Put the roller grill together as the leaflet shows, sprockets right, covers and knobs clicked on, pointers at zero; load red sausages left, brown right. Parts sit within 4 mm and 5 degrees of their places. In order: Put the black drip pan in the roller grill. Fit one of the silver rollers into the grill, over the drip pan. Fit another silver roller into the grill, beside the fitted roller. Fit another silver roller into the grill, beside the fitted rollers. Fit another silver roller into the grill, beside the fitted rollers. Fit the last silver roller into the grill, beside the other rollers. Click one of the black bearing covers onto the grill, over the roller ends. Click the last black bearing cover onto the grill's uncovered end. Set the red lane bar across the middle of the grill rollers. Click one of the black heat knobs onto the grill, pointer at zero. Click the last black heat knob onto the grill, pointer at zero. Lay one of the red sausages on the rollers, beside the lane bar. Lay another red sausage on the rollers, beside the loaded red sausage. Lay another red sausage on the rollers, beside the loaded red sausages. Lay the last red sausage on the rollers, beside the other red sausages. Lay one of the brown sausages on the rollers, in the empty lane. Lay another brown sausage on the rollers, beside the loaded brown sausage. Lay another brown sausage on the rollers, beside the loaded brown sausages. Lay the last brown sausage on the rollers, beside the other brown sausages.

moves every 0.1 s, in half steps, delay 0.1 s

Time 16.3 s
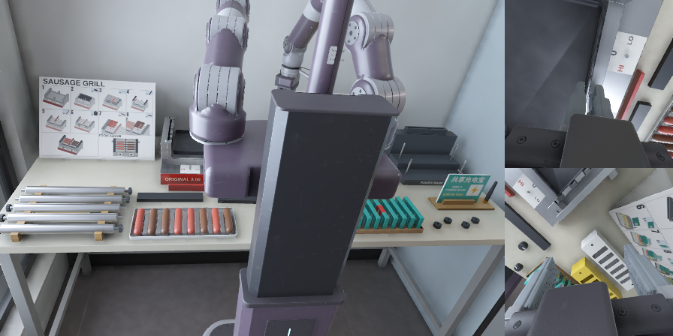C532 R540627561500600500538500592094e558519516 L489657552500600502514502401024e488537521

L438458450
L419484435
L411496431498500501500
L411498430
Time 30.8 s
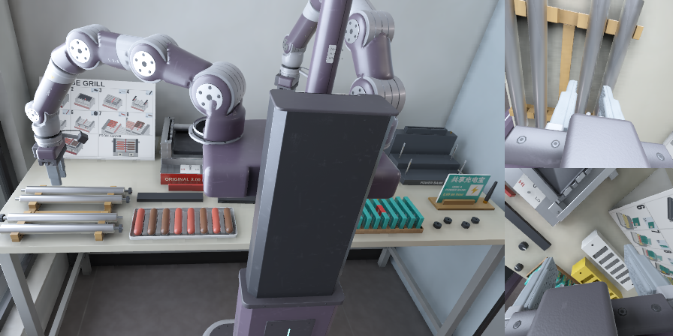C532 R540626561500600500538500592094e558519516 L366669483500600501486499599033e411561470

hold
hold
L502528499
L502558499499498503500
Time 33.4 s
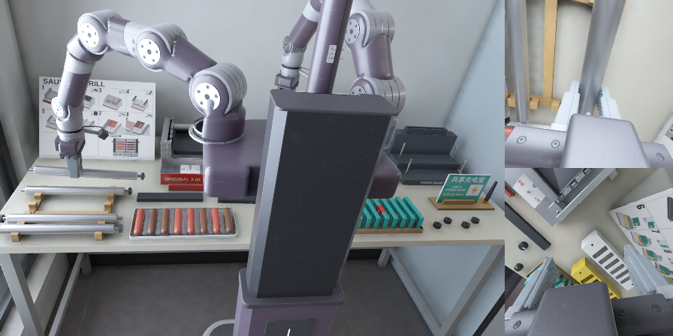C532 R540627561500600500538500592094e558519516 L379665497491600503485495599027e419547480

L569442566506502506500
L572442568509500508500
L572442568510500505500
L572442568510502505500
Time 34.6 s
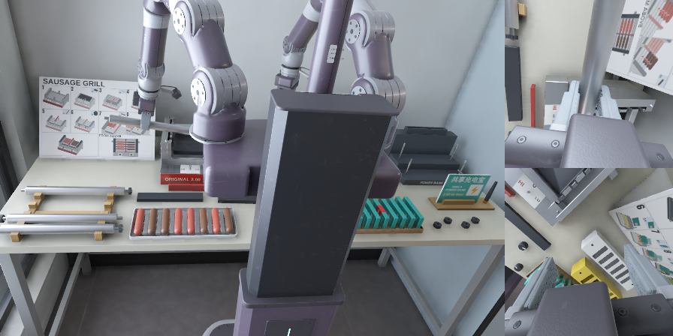C532 R540626561500600500538500592094e558519516 L424642541482595527487471595027e453525502

L590504585518504496500
L589506583517504495500
L590506581517504495500
L590510581517504495500
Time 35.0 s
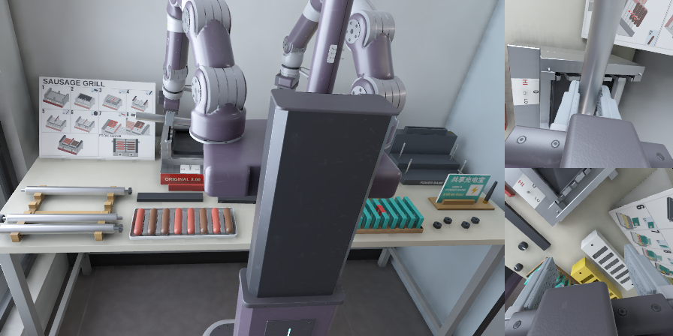C532 R540626561500600500538500592094e558519516 L442644558484591537488461591027e464529509

L588512579518504492500
L585514576516504491500
L581514571516504491500
L560518552513502494500
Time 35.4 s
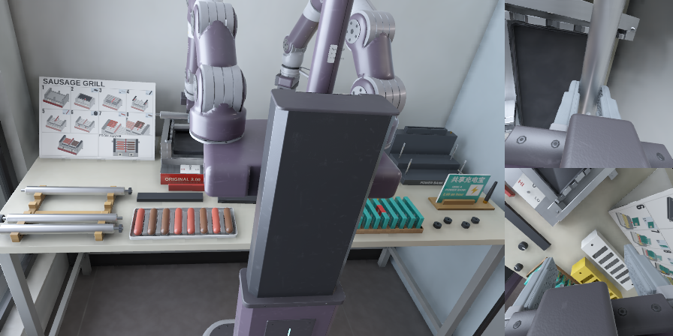C532 R540627561500600500538500592094e558519515 L459647574490588547488452587027e473536516

L539522532509502495500
L519514513
hold
L501498497
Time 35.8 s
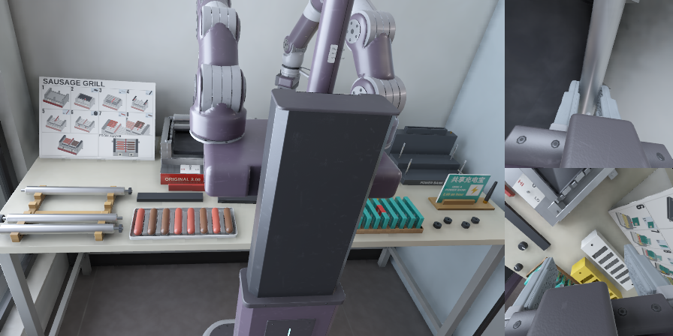C532 R540627561500600500538500592094e558519515 L466651580492585551488448585027e476540519

L501498497
hold
hold
L502516499
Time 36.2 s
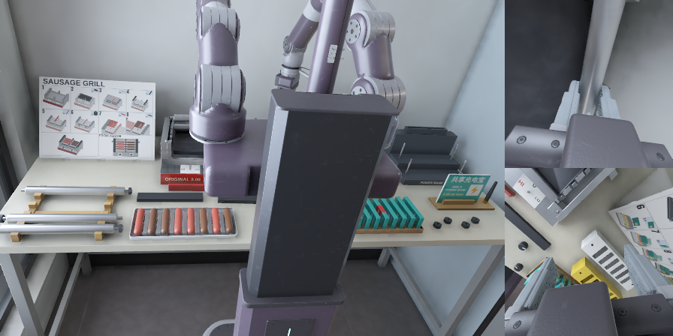C532 R540627561500600500538500592094e558519515 L466651580493585551488448585027e475540519

L500538500502500499500
L499550498
L501550497
L503544495
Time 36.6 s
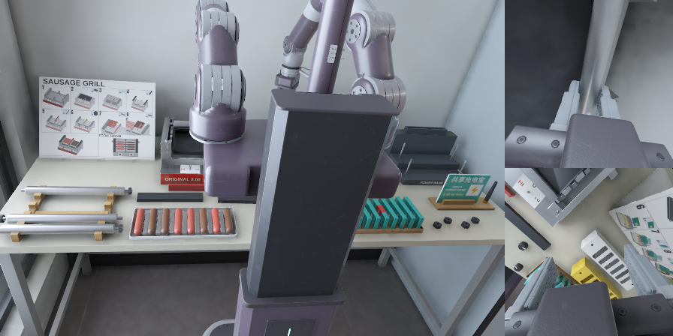C532 R540627561500600500538500592094e558519515 L466661580493585552487448584027e475549522

L503530497
L503516497
hold
hold
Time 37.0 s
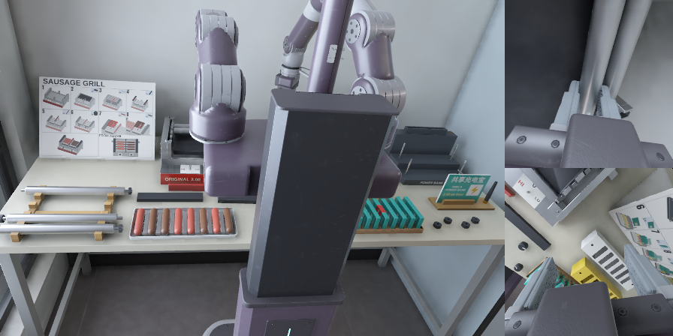C532 R540627561500600500538500592094e558519515 L466666580493585552488447584027e475553523

L501498497500500500510
L501498497500500500506
hold
hold
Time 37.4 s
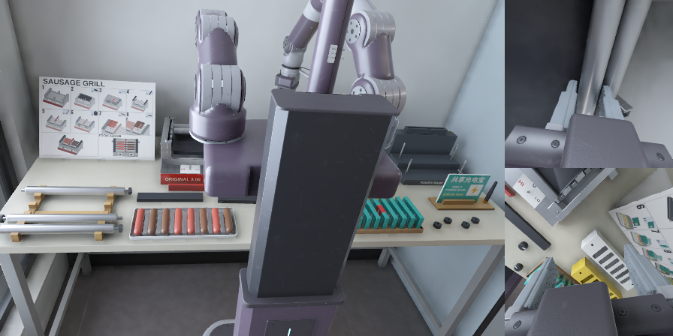C532 R540627561500600500538500592094e558519516 L466666580493585552488447584033e475553523

L501494496
L502474487
L504450478
L500422479
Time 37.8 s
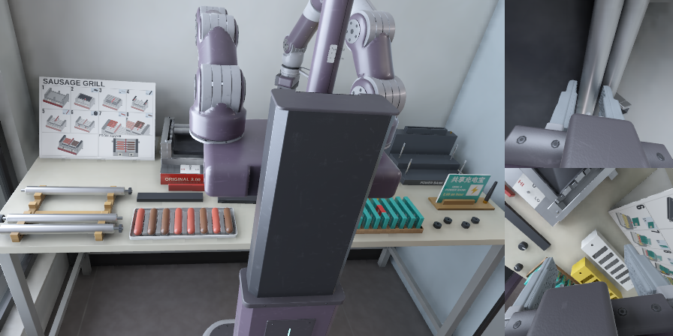C532 R540627561500600500538500592094e558519516 L466661578493585552487447584033e475548521

L491410478498500501500
L469436455493498504500
L446472427487498506500
L431494408485498507500
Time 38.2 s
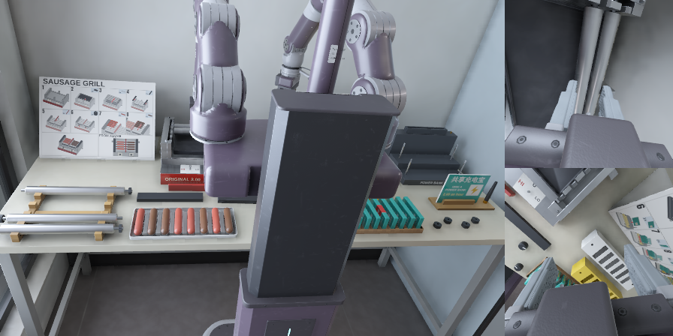C532 R540627561500600500538500592094e558519516 L460648569490587549488451586033e472535514

L428500405486498509500
L429502403486496509500
L432502404483496507500
L432504404483496507500
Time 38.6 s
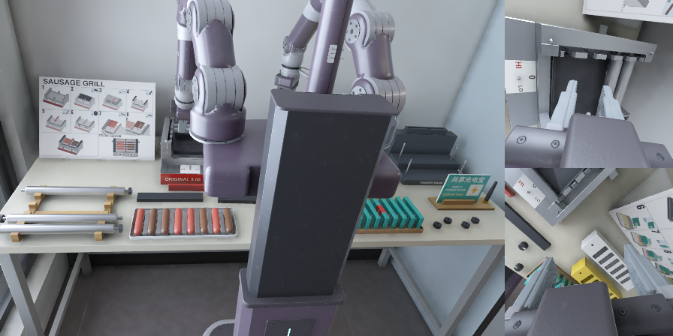C532 R540627561500600500538500592094e558519516 L445649550485591540489459590033e462531508

L432508404483498507500
L432512404483498505500
L433516406482498504500
L432518404482496504500
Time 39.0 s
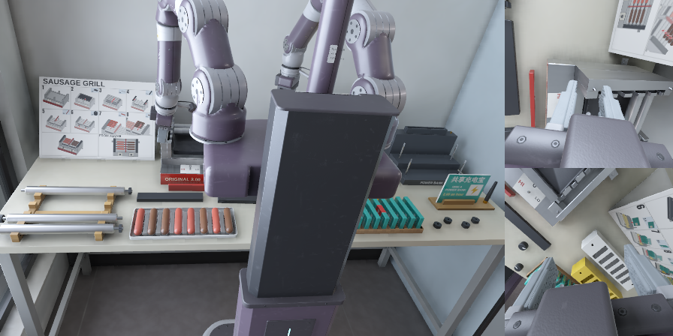C532 R540627561500600500538500592094e558519516 L431652531481594529489469594033e451530500

L434518403484496503500
L433518401484498503500
L433518401484498501500
L434518403485498498500
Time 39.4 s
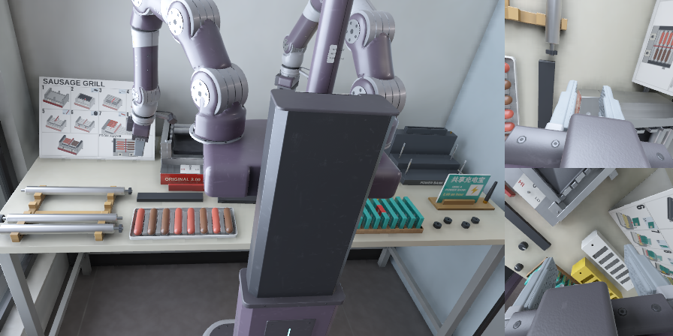C532 R540626561500600500538500592094e558519516 L416656511480596518488479597033e438533491

L435516405487498498500
L436516405486498496500
L436518405486498496500
L436518405487500493500
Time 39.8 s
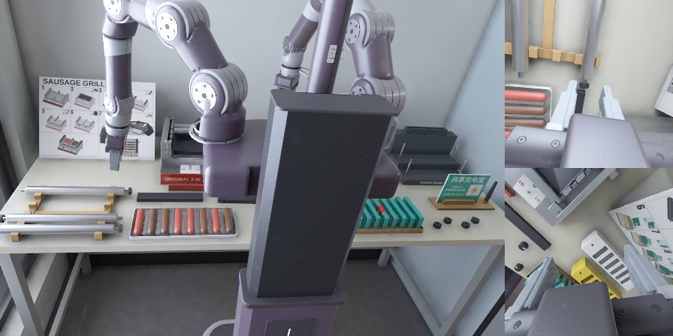C532 R540626561500600500538500592094e558519516 L402660492483598509486489598033e427536479

L436516405489500493500
L436516403491500492500
L435518399493498492500
L435516399495500491500
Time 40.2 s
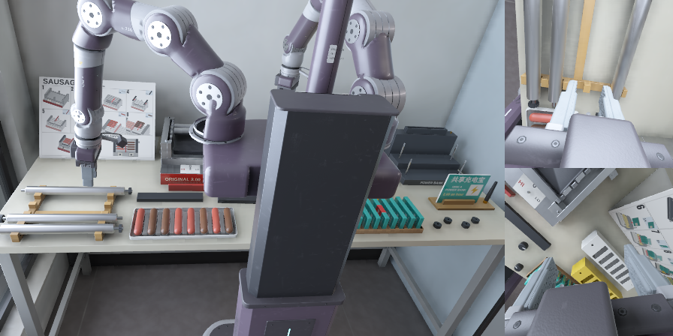C532 R540627561500600500538500592094e558519516 L389664474489599503486496599033e419542466

L438516402495500491500
L439516406497500490500
L441516414497500490500
L452512427498500492500
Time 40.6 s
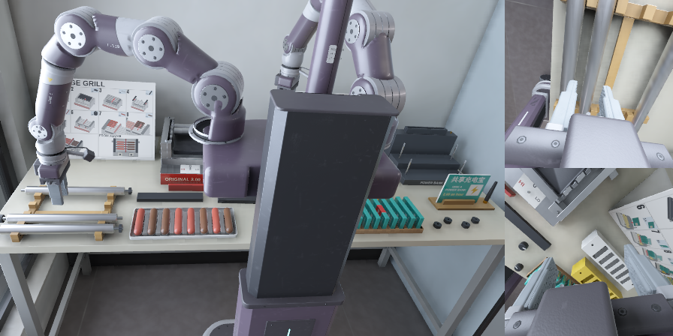C532 R540626561500600500538500592094e558519516 L375668455497600501486498599033e413551452

L466508446
L482502470497500499500
L496500487
hold
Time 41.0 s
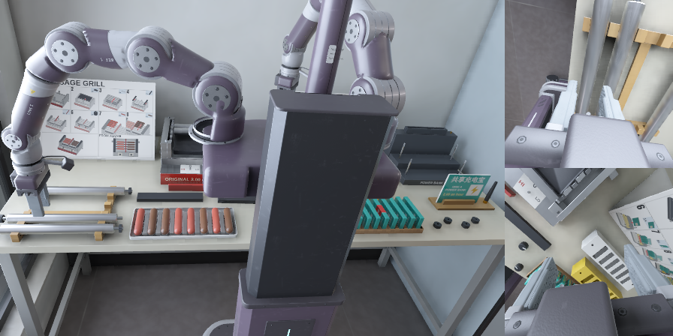C532 R540626561500600500538500592094e558520516 L370669448500600500486500599033e411555448

hold
L500528500
L499560503501498502500
L501572502
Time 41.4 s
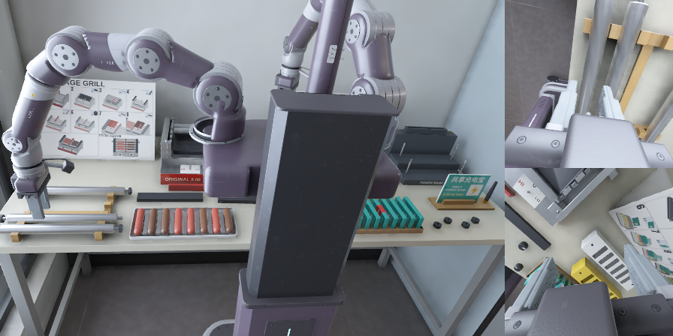C532 R540626561500600500538500592094e558520516 L370675448500600500485500599033e410561448

L500564500
L502550499
L504536499
L504518499
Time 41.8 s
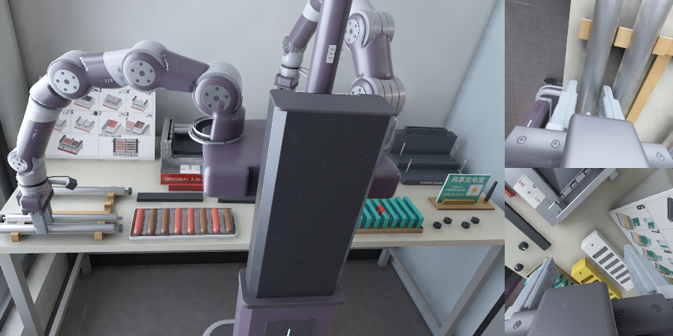C532 R540626561500600500538500592094e558519516 L370687448499600500485500599033e409572448

hold
hold
hold
L501498497500500500467
hold
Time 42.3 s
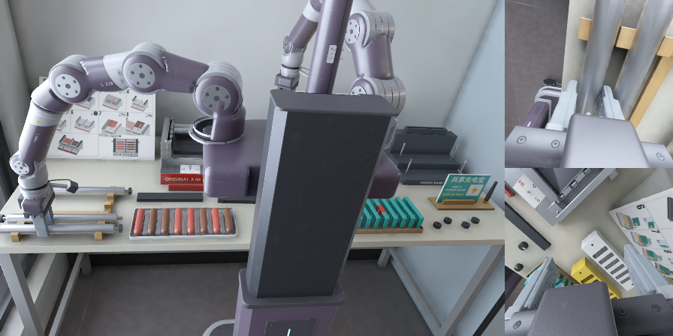C532 R540626561500600500538500592094e558520516 L370688448499600500485500599033e409573448

hold
hold
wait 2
L504472499
L504446501
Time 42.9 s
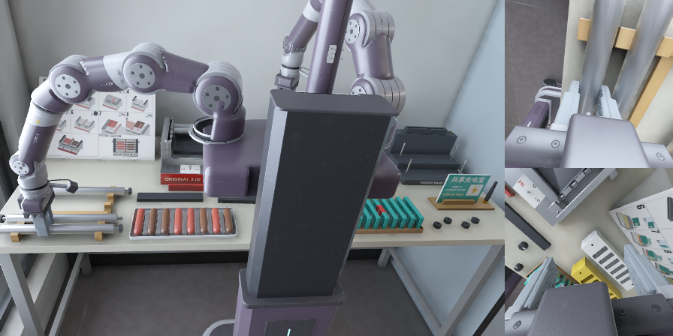C532 R540627561500600500538500592094e558520516 L370687448499600500485500599027e409571448

L512430513501500502500
L529430531501500504500
L545440555502500506500
L557454574502500508500
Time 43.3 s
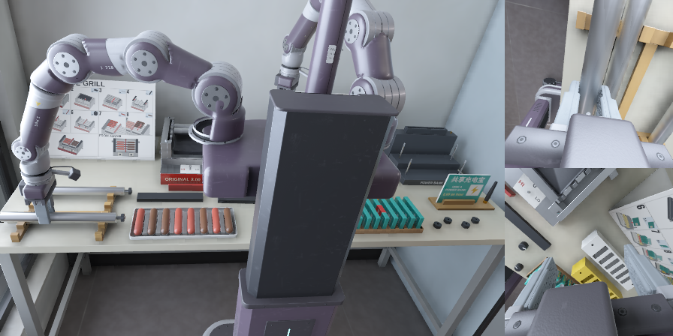C532 R540626561500600500538500592094e558520516 L373674453496600500485499599027e412555452

L564462583502500508500
L566462584502500508500
L566462584504500507500
L566462582507502508500
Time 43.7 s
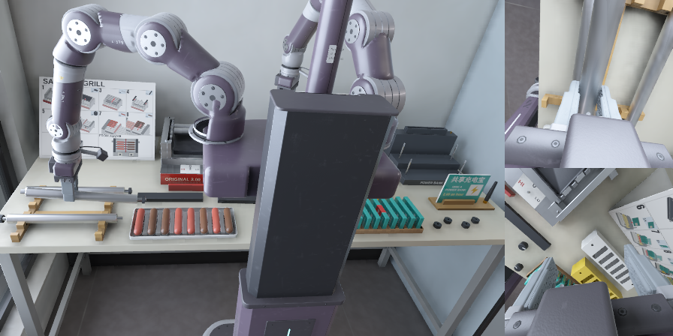C532 R540627561500600500538500592094e558520516 L386667470489599502485497599027e418544465

L566462582507502508500
L566462584508500506500
Re498502501 L568462590508500506500e546464565
L566462590510502505500
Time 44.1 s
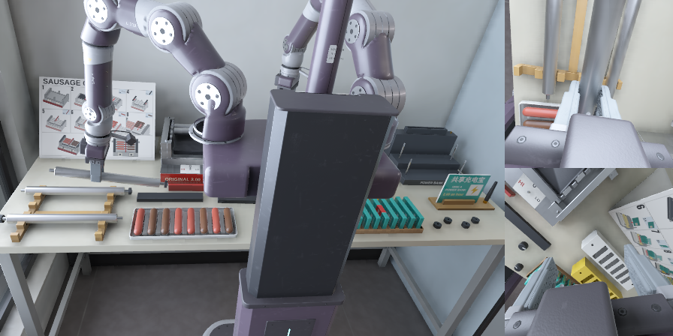C532 R540626561500600500538500592094e558520516 L400660487483598507485491598027e427535477

L566462590514502504500
L568462590514502504500
L569460587516502503500
L571460587515502502500
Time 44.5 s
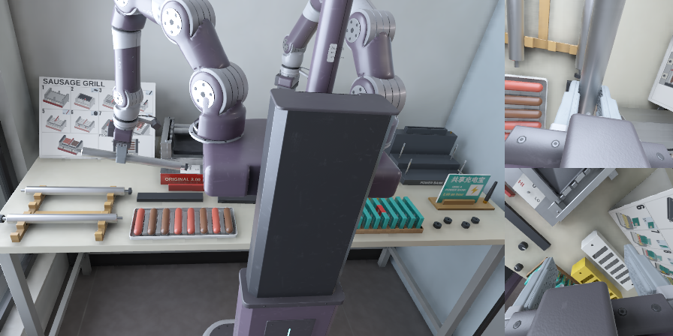C532 R540627561500600500538500592094e558519516 L414652505479597515486482597027e440528488

L569462587516504499500
L568462588516504499500
L570464589516504497500
L572470588518502496500
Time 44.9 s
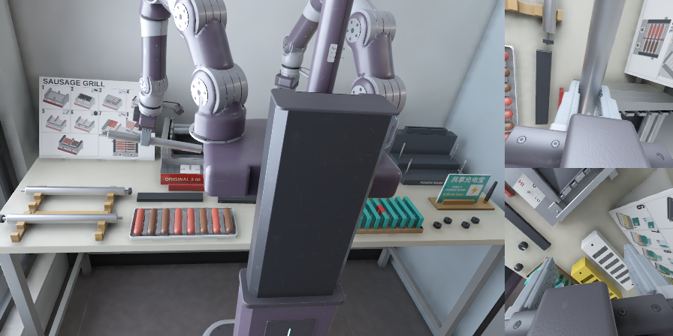C532 R540626561500600500538500592094e558519516 L428645523479594525488472595027e452523495

L573482590517502495500
L573494590517504495500
L573504590517504495500
L574508590518504492500
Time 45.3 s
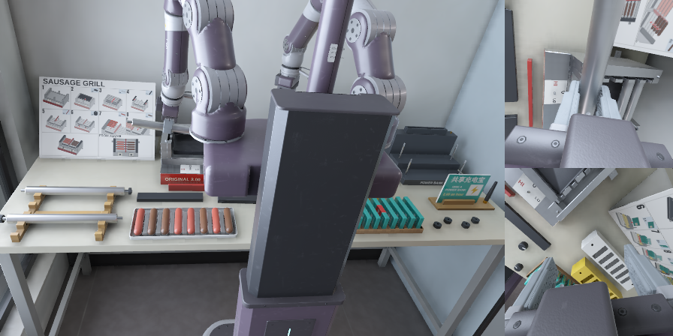C532 R540626561500600500538500592094e558519516 L443643541482592536488462592027e463524503

L576512589516504491500
L574512590516504491500
L571512587516504491500
L568512581514504491500
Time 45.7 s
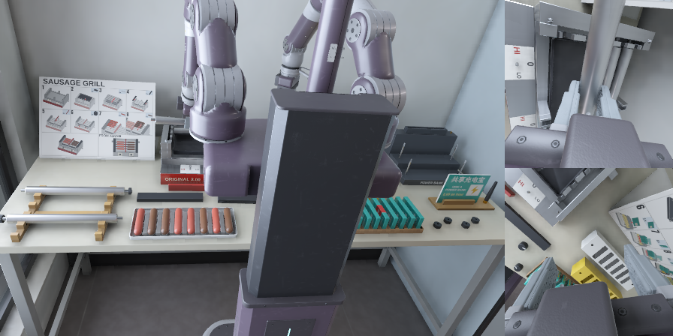C532 R540627561500600500538500592094e558519515 L458646560488588546487453587027e472531511

L552518559511504494500
L532522534507502496500
L515516514506502498500
L506504505
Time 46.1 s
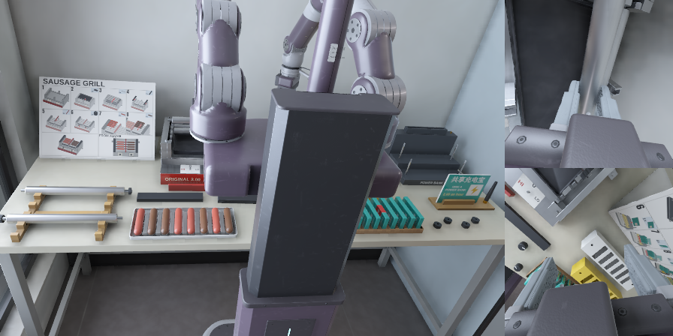C532 R540627561500600500538500592094e558519515 L467651571492586551487449585027e476537516

hold
hold
Re501510497 L502518499501500497500
L503538501
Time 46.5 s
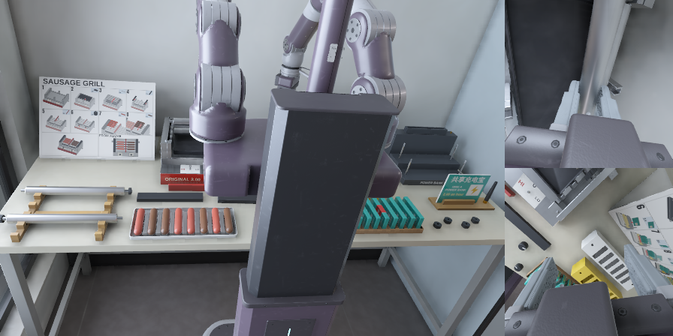C532 R540626561500600500538500592094e558520515 L467651571492585552488448584027e476539516

L504552499501500497500
L502548499
L503546495
L501532497
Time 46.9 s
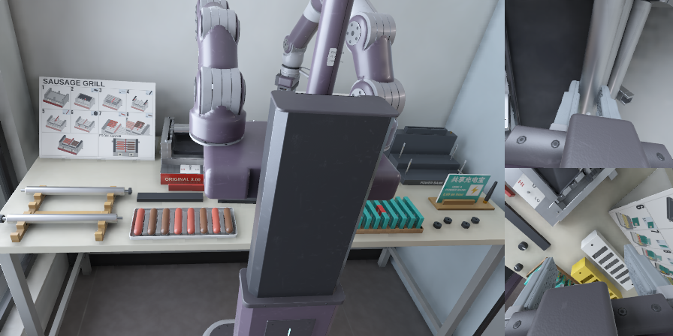C532 R540626561500600500538500592094e559520515 L467662571493585552487448584027e475549519

L501516497
hold
hold
L503498497499500498510
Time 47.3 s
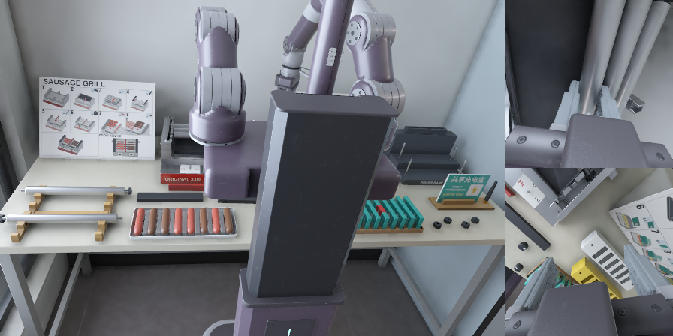C532 R540627561500600500538500592094e559520515 L467666571493585552487447584027e475551520

L501498497500500500506
hold
hold
L503494497
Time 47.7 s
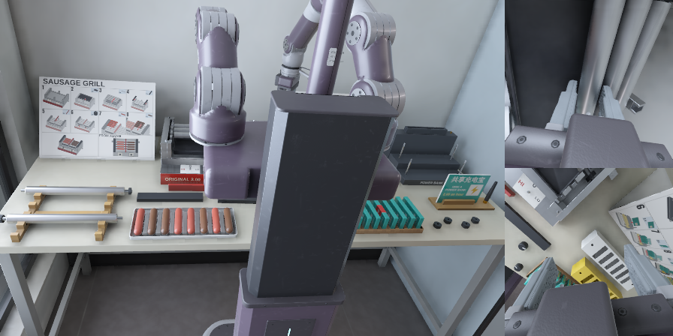C532 R540627561500600500538500592094e559520515 L467666571493585552487447584033e475551520

L503474489
L504450478
L497424476
L486414475496500501500
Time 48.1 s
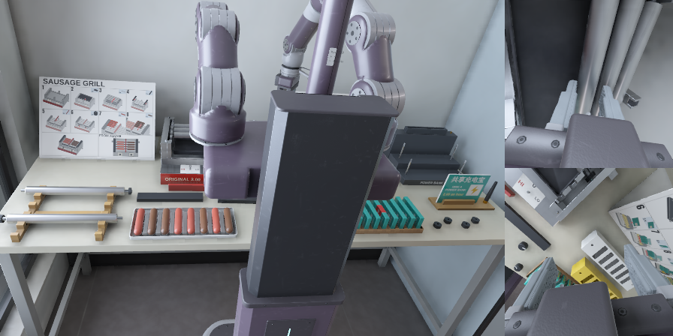C532 R540627561500600500538500592094e559520515 L468659568493585552487447584033e475542516

L460438454491498505500
L437470432488498508500
L424492417486498509500
L422500413484496509500
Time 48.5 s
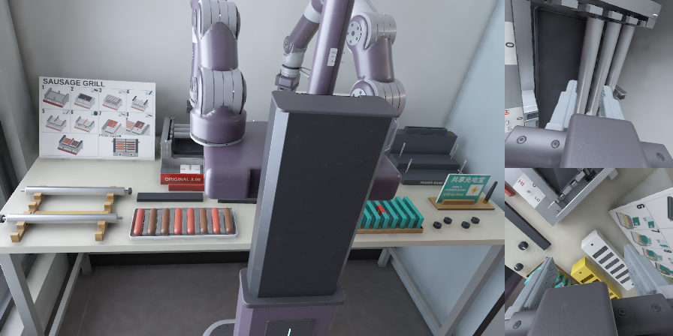C532 R540627561500600500538500592094e559520515 L458648558489587547488452587033e469532509

L422504411483496507500
L422504411483496507500
L424510411482498508500
L424516413482498508500
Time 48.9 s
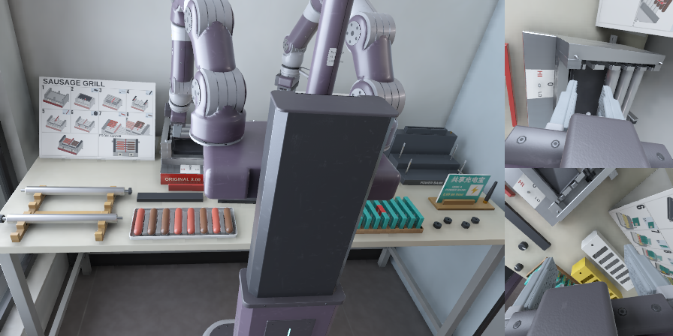C532 R540627561500600500538500592094e559520515 L441649541484591537489461591033e457530502

L424520413483496505500
L424520413482496504500
L424520413482498502500
L426520412482498502500
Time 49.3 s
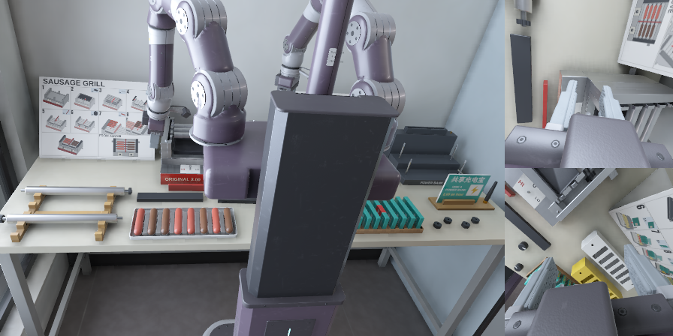C532 R540627561500600500538500592094e559520515 L425654524481595526488472595033e445532495

L426518412484498501500
L426518412485498498500
L426520410484498497500
L428520412484498497500
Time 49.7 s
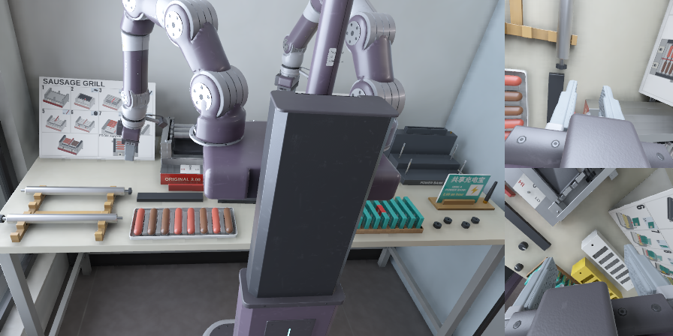C532 R540626561500600500538500592094e559520515 L410658506482597515487482598033e433536485

Re500500500 L427518414487500493500e460528441
L426516410489500493500e460530439
L427516408491500492500
L429518409491500492500
